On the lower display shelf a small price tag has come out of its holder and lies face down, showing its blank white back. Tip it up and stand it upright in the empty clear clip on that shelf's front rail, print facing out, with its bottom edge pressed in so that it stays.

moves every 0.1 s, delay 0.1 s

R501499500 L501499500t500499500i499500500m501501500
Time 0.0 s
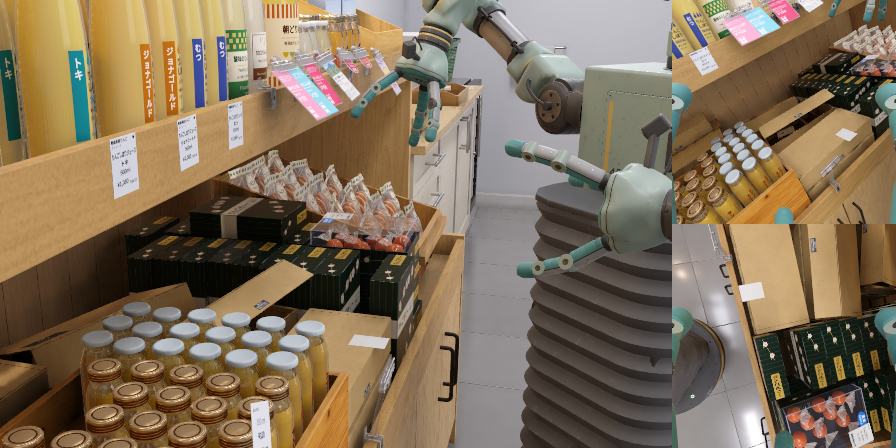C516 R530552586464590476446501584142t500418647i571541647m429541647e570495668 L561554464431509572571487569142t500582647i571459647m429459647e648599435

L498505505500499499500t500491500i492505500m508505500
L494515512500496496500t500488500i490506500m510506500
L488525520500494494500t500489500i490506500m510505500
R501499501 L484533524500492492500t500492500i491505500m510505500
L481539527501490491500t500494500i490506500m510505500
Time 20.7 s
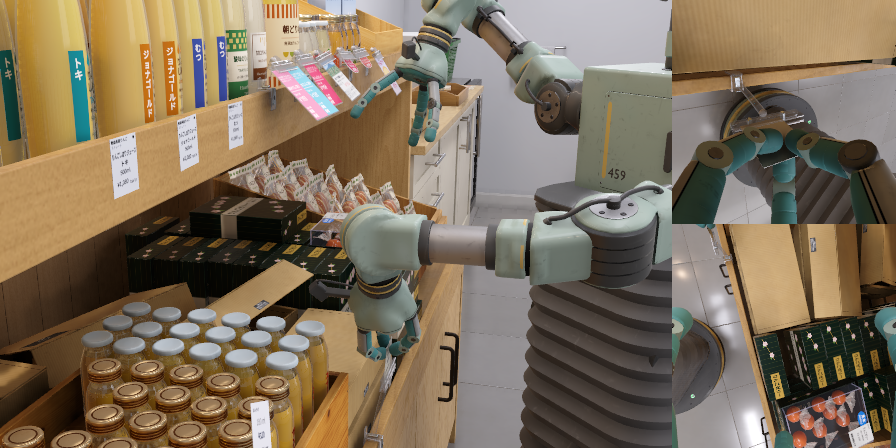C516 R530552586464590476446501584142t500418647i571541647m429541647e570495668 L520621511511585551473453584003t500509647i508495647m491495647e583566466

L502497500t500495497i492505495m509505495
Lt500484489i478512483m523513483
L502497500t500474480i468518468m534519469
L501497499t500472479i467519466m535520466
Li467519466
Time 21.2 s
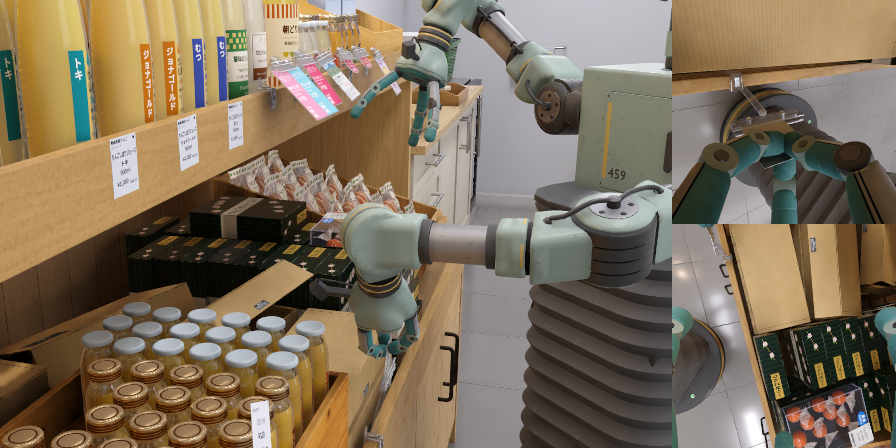C516 R530552586464590476446501584142t500418647i571541647m429541647e570495668 L520620511511585551473453584000t500506645i505497646m493496646e583565466

hold
hold
L502495500
L502492500
L502488500
L502486501
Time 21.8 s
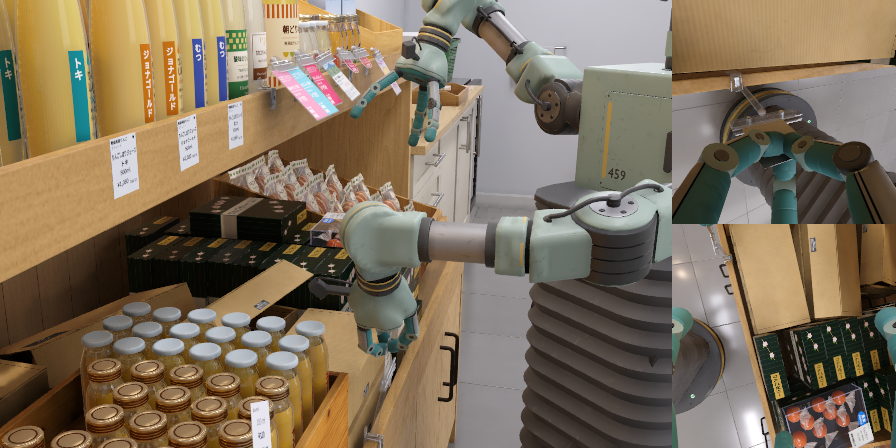C516 R530552586464590476446501584142t500418647i571541647m429541647e570495668 L520619511511585551473453584000t500506645i505497646m493496646e583565466

L502486503
L503486505
L503490505
hold
hold
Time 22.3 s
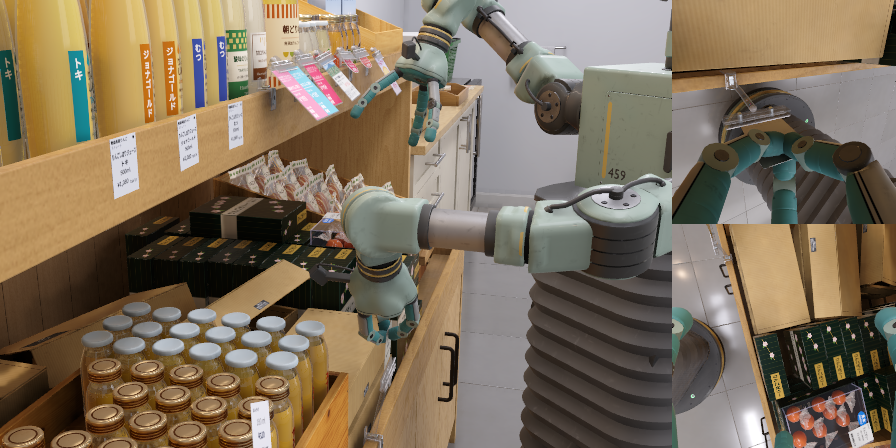C516 R530552586464590476446501584142t500418647i571541647m429541647e570495668 L520615512511585551473453584000t500506645i505497646m493496646e583563465

hold
hold
L501502502497503498500
L500505503495505496500
L500507504
L500506502
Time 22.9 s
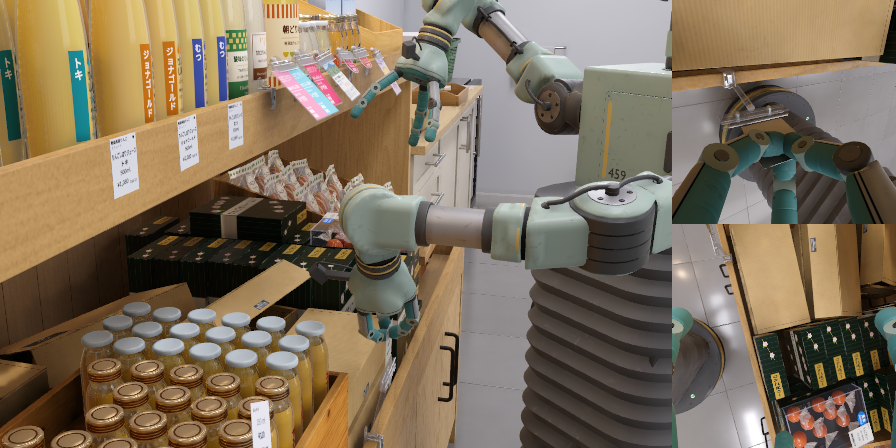C516 R530552586464590476446501584142t500418647i571541647m429541647e570495668 L520616513514586548474456586000t500506645i505497646m493496646e580561469

L502505501
L502505500
L502505500
L502504500
hold
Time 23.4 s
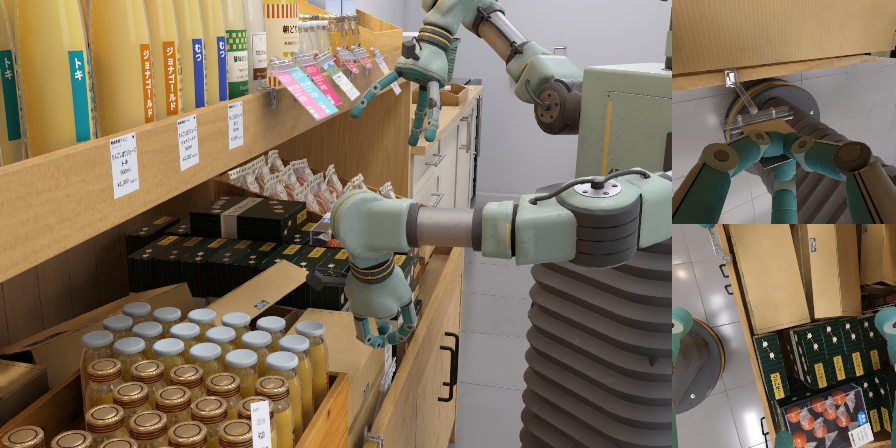C516 R530552586464590476446501584142t500418647i571541647m429541647e570495668 L520618514516587547475458587000t500506645i505497646m493496646e580562471

hold
hold
hold
L502502499
L502504500
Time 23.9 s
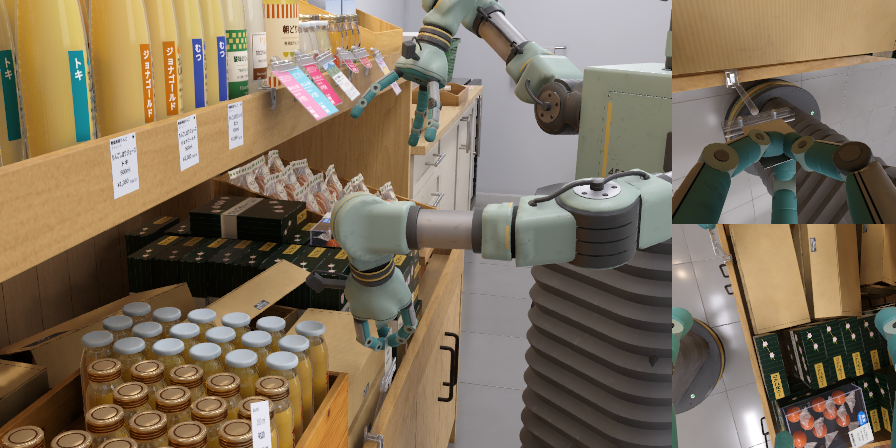C516 R530552586464590476446501584142t500418647i571541647m429541647e570495668 L520619514516587547475458587000t500506645i505497646m493496646e580562471

L502506500
L502506501
L502507500
L502506500
L502506500
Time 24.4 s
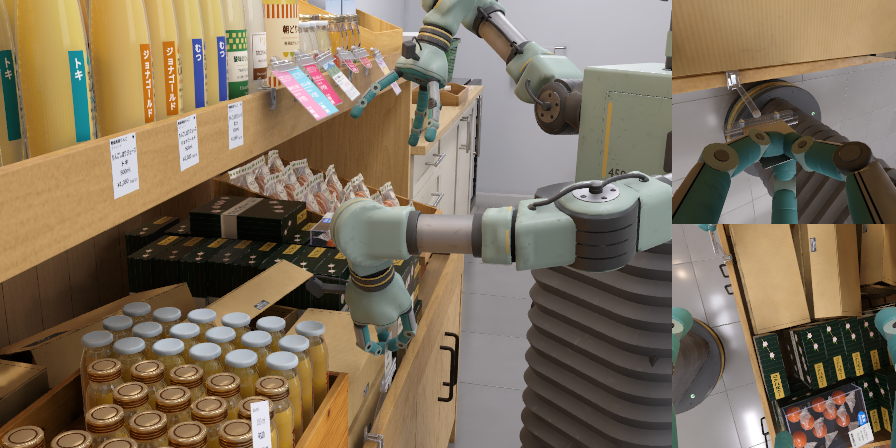C516 R530552586464590476446501584142t500418647i571541647m429541647e570495668 L520621514516587547475458587000t500506645i505497645m493497646e580563472

L502505500
hold
L502505500
hold
hold
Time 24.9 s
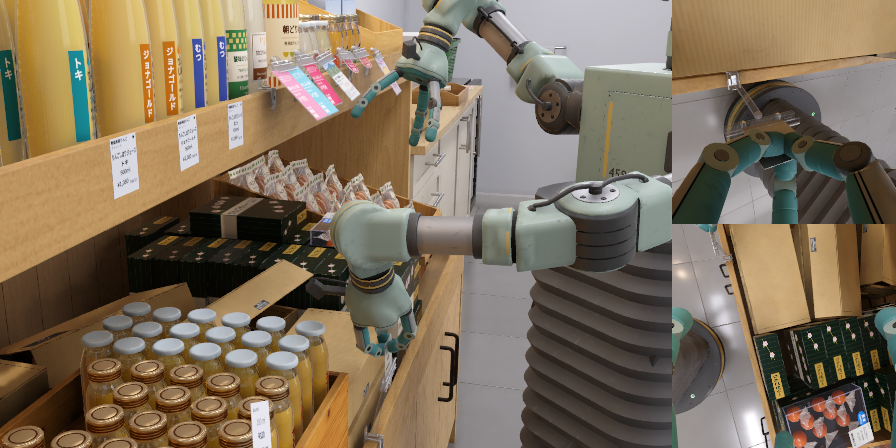C516 R531552586464590476446501584142t500418647i571541647m429541647e570495668 L520621514516587547475458587000t500506645i505498645m493497645e580563472

L502502500
L502500500
L502499500
L502497500
hold
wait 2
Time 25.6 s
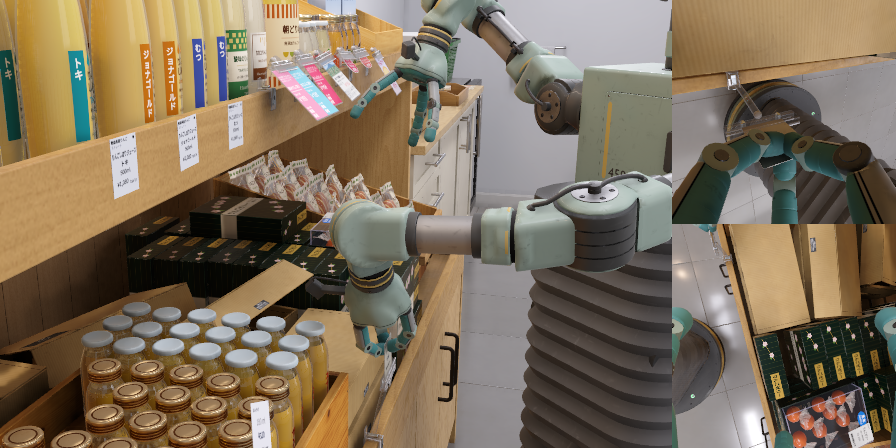C516 R530552586464590476446501584142t500418647i571541647m429541647e570495668 L520621514516587547475458587000t500506645i505497645m493497646e580563472

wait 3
L502497499
hold
hold
L502497500
L502496500
hold
hold
